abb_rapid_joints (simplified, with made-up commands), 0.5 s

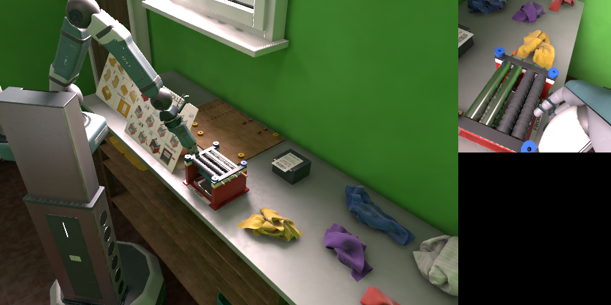R joints 91 17 130 9 55, 85 -450 1049, 50 -2 -87, -67 -64 -37, 53, tips 15 0 125, 15 92 126, 6 43 74. Torso joints 747. Base. Camera -1051 -747 1890, 80 11 -59, 15 -99 2
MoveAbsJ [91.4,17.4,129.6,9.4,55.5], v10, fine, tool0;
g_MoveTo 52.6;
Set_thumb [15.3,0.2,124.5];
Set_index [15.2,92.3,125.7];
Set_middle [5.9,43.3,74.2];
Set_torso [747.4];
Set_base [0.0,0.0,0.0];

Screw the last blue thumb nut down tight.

MoveAbsJ [89.4,17.7,133.4,-3.9,10.5], v150, fine, tool0;
g_MoveTo 24.2;
Set_thumb [15.3,18.1,124.4];
Set_index [15.2,75.2,125.6];
Set_middle [5.8,43.2,74.1];
Set_base [-0.1,0.0,0.0];
